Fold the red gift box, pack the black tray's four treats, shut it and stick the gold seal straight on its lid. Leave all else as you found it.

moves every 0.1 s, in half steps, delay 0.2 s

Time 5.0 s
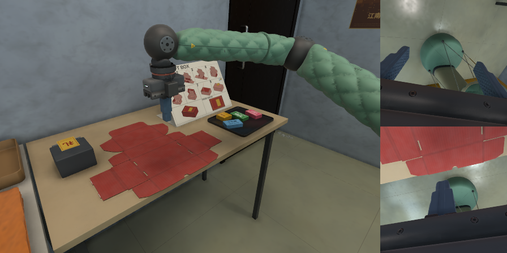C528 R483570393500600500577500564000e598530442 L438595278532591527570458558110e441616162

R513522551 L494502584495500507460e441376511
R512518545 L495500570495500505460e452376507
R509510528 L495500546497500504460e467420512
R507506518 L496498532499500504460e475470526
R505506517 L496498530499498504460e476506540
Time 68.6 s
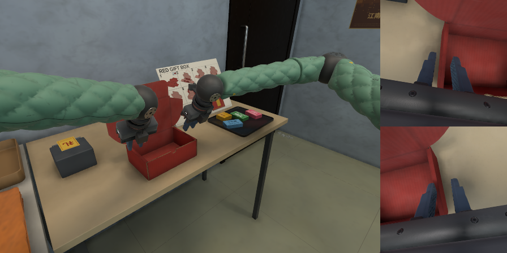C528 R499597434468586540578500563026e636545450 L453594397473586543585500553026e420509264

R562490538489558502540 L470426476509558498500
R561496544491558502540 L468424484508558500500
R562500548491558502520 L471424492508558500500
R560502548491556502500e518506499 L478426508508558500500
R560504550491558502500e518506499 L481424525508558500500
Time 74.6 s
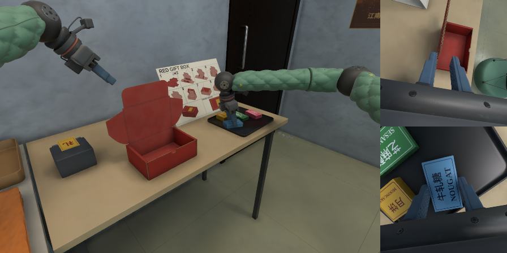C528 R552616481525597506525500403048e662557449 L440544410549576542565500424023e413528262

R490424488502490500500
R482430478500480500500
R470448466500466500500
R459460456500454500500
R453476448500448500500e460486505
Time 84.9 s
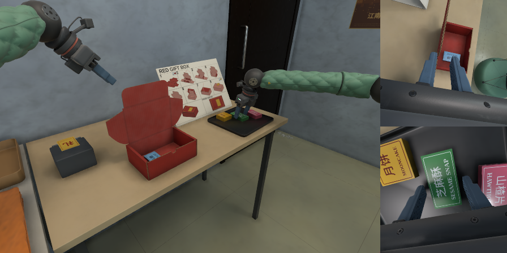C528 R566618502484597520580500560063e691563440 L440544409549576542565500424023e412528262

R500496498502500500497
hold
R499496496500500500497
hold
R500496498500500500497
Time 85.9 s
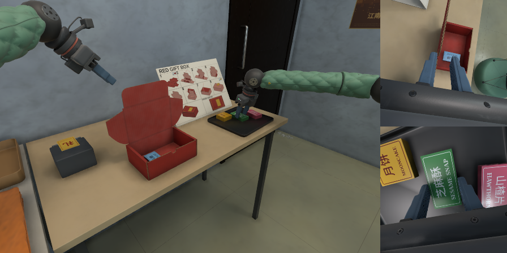C528 R566618503484597521580500560048e691563440 L440544409549576542565500424023e412528262

hold
hold
hold
R501460496
R499422496
R488396486
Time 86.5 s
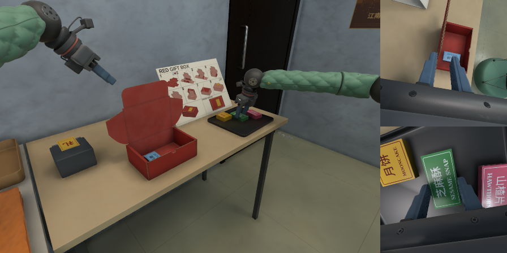C528 R566618503485597521580500560047e690563440 L440544409549576542565500424023e412528262

R477394469e474468509
R456420443500498500500e463470513
R434450420
R424480408500498500500
R422492408500496500500
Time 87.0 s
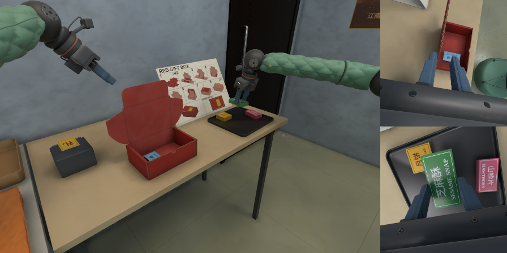C528 R562596498485597521580500560047e687556441 L440544409549576542565500424023e412528262

R422496406e433488522
R424498406500498500500e429488521
R424496404500496500500e425492520
R420496404e421490520
R420496408500498502500
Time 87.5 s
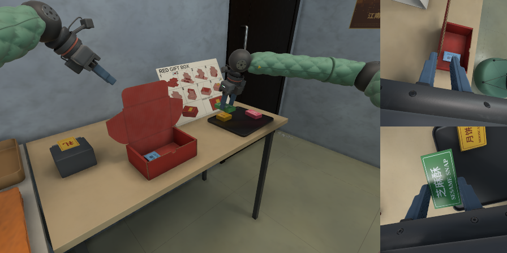C528 R541593474484597521579499562047e673552446 L440544410549576542565500424023e412528262

R417498409500496502500
R415500413
R412502418500498500500e394488511
R407504421
R404504425500498500500
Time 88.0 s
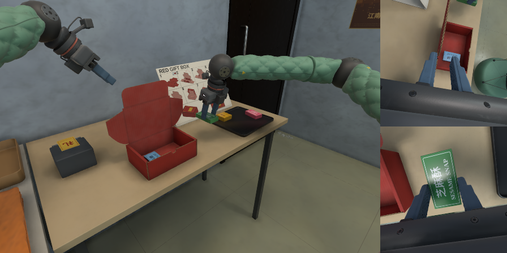C528 R516593446483597520577500564047e651550450 L440544409549576542565500424023e413528262

R402506429
R407506434
R423506443e402500490
R445502457
R472498476
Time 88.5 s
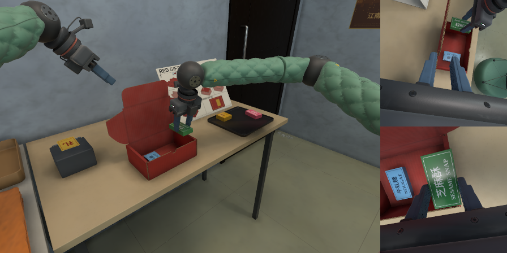C528 R489595426484597520576499565047e620547450 L439544409549576542565500424023e413528262

R495498495
hold
hold
hold
hold
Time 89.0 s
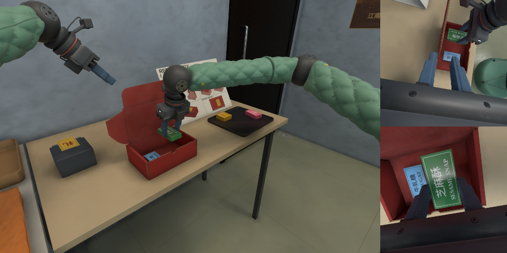C528 R481596420483597520576500565047e611546448 L440544409549576542565500424023e413528262

R504496501
R506498501
hold
hold
hold
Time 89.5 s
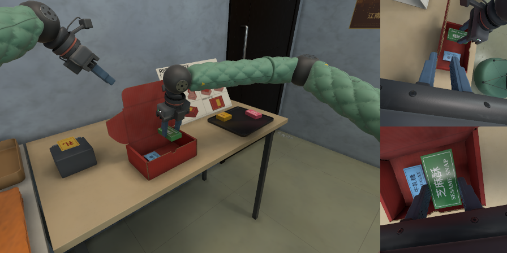C528 R482596420483597520576500565047e611546449 L439544409549576542565500424023e413528262

R504518499500500500490
R507542497500500500490
R507552497500500500490
R504550499
R505550497500500502490
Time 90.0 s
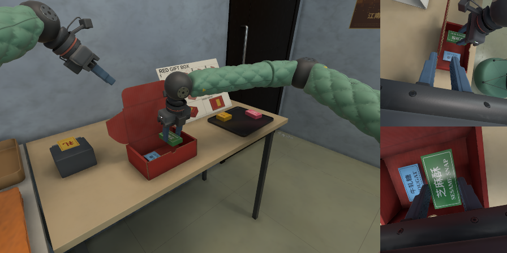C528 R482603420483597520576500565046e611549449 L439544409549576542565500424023e412528262

R504548499
R504536499
R502524498500500500512
hold
R502502500
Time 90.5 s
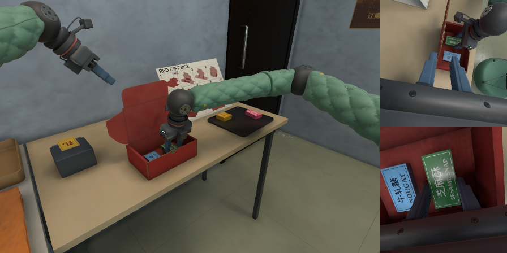C528 R483615420483597520576500565044e612556450 L439544409549576542565500424023e413528262

R502498500
hold
hold
R502460498
R506420501e497462495
R522398514
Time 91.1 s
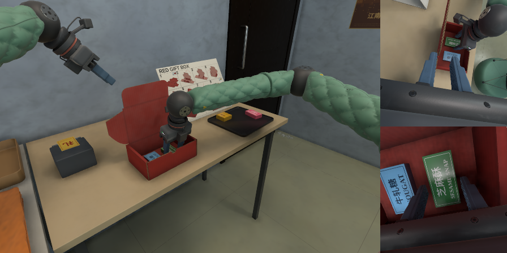C528 R483616420483597520576500565056e611557450 L439544409549576542565500424023e412528262

R542398528
R566424547
R587458565
R600484574500502500500
R598498571500504500509e599516502
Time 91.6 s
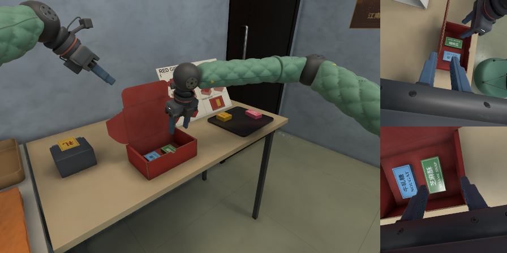C528 R488595424483596520576500565056e622546450 L439544409549576542565500424023e413528262

R598502575500506500500e594516497
R596502575500506498500e591520495
R593502577500506498500e585522492
R591504580500506500500e586518488
R590504582500506500500
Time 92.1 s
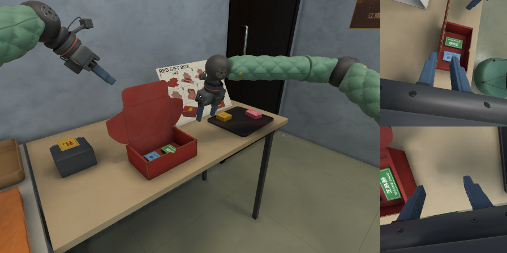C528 R518593447484597520578500562065e652549450 L440544409549576542565500424023e412528262

R590504582500506500500
R589506580500506500500
R586506581500506498500e558514482
R586504581502506498500e552508481
R590502582502506500500
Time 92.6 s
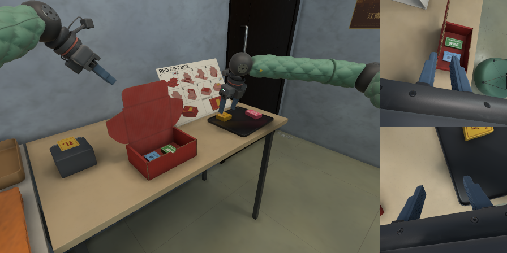C528 R543595470484597521582501558065e677554444 L440544409549576542565500424023e412528262

R590506582500506500500
R586506581500506500500
R586504581500506498500
R585502579502506498500e527508487
R573502567502506500500e520502490
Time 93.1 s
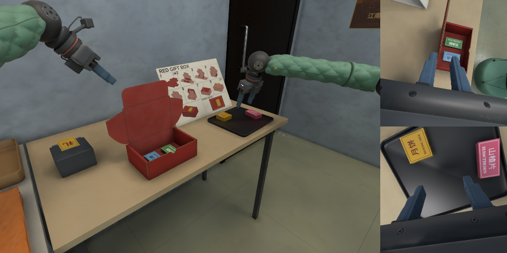C528 R568598494486597521585501553065e694558438 L440544409549576542565500424023e412528262

R557500552502506500500
R530498526
hold
hold
hold
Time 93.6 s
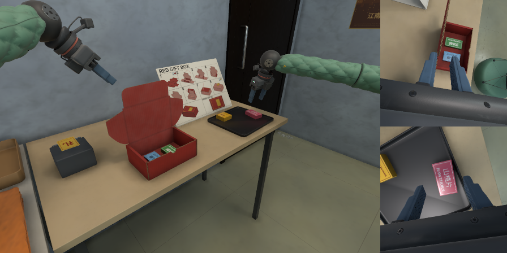C528 R585599510487597522587500549065e701559434 L440544409549576542565500424023e412528262

hold
hold
hold
R499496496
R497494495
hold
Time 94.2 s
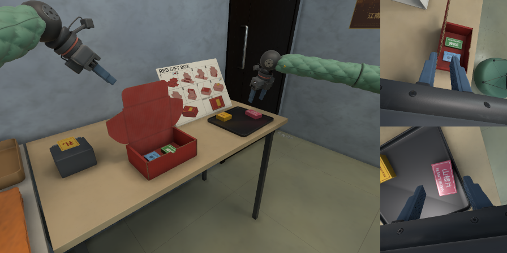C528 R585599510487597523587500549065e702559434 L440544409549576542565500424023e412528262

hold
hold
R500524498
R500554498
R500566498
R501560496
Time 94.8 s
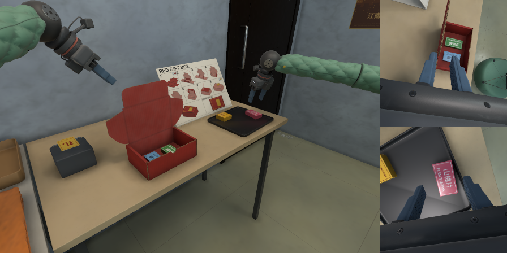C528 R585601510487597523587500549065e701560434 L440544409549576542565500424023e412528262

R501550496
R500536498
R499518496
hold
R498496498
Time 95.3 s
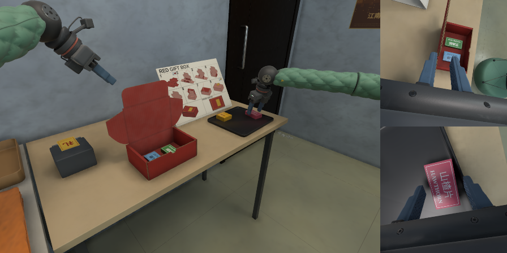C528 R585617510487597523587500549065e702564434 L440544409549576542565500424023e412528262

R500496498500500500497
R500496498
hold
R498496498500500500497
hold
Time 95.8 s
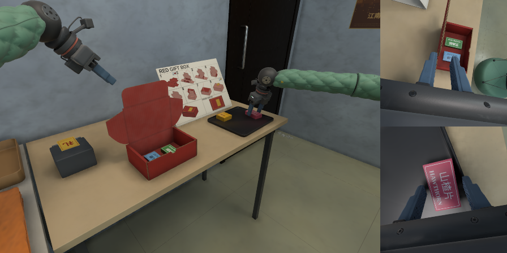C528 R585618510487597523587500549062e702564434 L440544409549576542565500424023e412528262

R500496498500500500497
hold
R500496498500500500497
hold
R501496496500500500497
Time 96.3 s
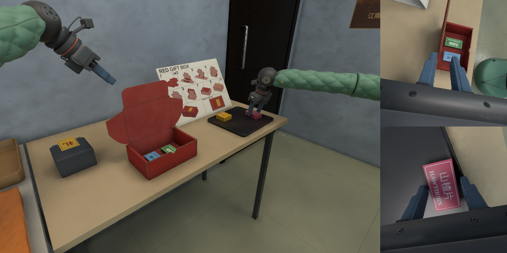C528 R585618510487597522587500549053e702564434 L440544409549576542565500424023e412528262

hold
R498496498500500500497
hold
R500496498500500500497
hold
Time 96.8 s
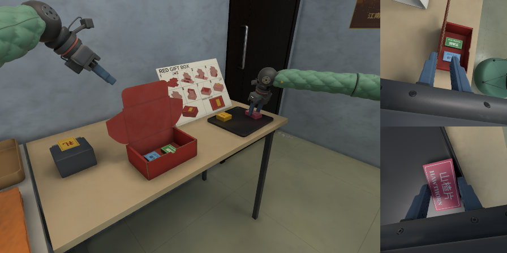C528 R585618510487597522587500549047e702564434 L440544409549576542565500424023e412528262

R500494498500500500497
hold
hold
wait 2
R501458496e491486504
R497416495
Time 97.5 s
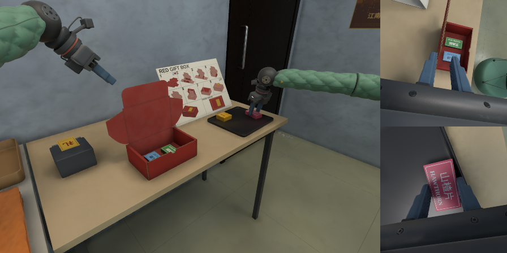C528 R585618510487597522587500549044e702564434 L440544409549576542565500424023e412528262

R485390483
R468394465
R442424442500496500500
R419458422500494500500e449480525
R407482411500494500500e442484528
